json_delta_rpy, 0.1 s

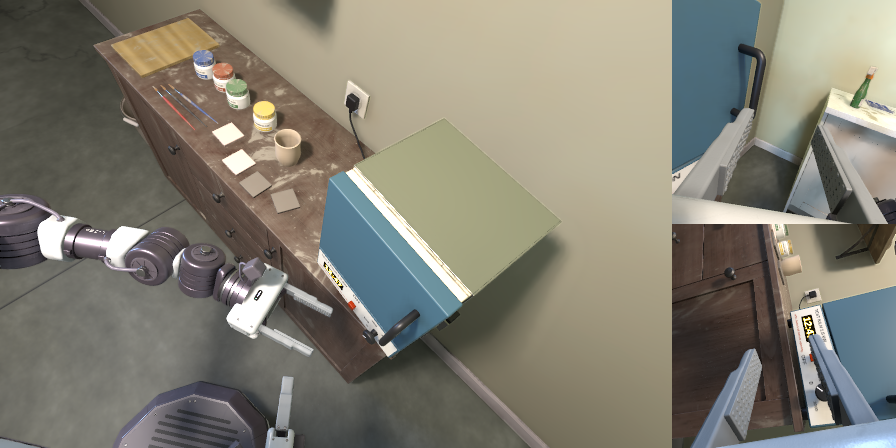R 275 -265 20, 99 13 -5, 5 1 100, 50. L 335 -303 228, -25 -97 0, -97 25 0, 60. Camera 199 -294 798, 51 1 -86, 19 -98 11

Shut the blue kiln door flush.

{"done": true}
